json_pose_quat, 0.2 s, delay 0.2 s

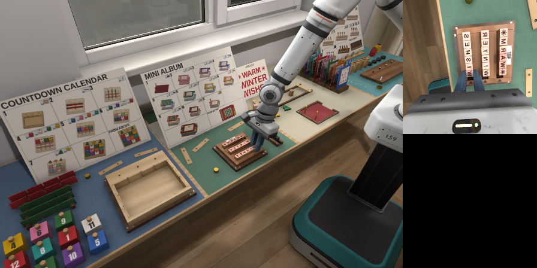R 426 -378 780, 17 -3 -99, -18 -98 0, 15. Base. Camera 1018 -24 1416, -51 -56 -65, -72 69 -3
{"arm": {"position": [0.426, -0.378, 0.780], "rotation": [0.010, 0.992, -0.089, 0.085], "gripper": 0.015}, "base": [0.000, 0.000, 0.000]}

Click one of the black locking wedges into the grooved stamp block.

{"arm": {"rotation": [0.010, 0.992, -0.089, 0.086], "gripper": 0.027}}
